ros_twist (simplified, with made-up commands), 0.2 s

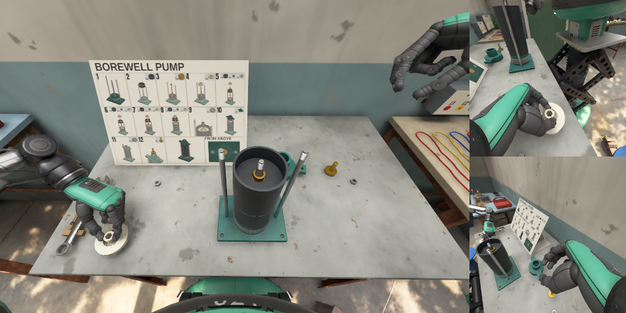R 403 -291 315, -30 45 -84, 82 57 0, 16, tips 16 31 124, 24 62 126, 6 63 125, -10 40 66, -21 39 60. L 245 289 40, -55 -1 -84, -2 100 0, 7, tips 16 -31 125, 15 -62 125, 7 -44 65, -10 -41 58, -21 -40 53. Base. Head 0 45. Camera 124 0 474, 63 0 -78, 0 -100 0

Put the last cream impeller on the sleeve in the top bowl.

right_twist: {linear: {x: 0.000, y: 0.000, z: 0.000}, angular: {x: 0.00, y: 0.00, z: 0.00}}
right_gripper: {position: 0.016}
right_thumb: {thumb_x: 0.000, thumb_y: 0.000, thumb_z: 0.000}
right_index: {index_x: 0.000, index_y: 0.000, index_z: 0.000}
right_middle: {middle_x: 0.000, middle_y: 0.000, middle_z: 0.000}
right_ring: {ring_x: 0.000, ring_y: 0.000, ring_z: 0.000}
right_little: {little_x: 0.000, little_y: 0.000, little_z: 0.000}
left_twist: {linear: {x: 0.040, y: -0.090, z: 0.166}, angular: {x: 0.00, y: 0.04, z: 0.04}}
left_gripper: {position: 0.000}
left_thumb: {thumb_x: 0.000, thumb_y: 0.000, thumb_z: 0.000}
left_index: {index_x: 0.000, index_y: 0.000, index_z: 0.000}
left_middle: {middle_x: 0.000, middle_y: 0.000, middle_z: -0.007}
left_ring: {ring_x: 0.000, ring_y: 0.000, ring_z: 0.000}
left_little: {little_x: -0.001, little_y: -0.002, little_z: -0.006}
cmd_vel: {linear: {x: 0.000, y: 0.000}, angular: {z: 0.00}}
head: {pan: 0.00, tilt: 0.00}
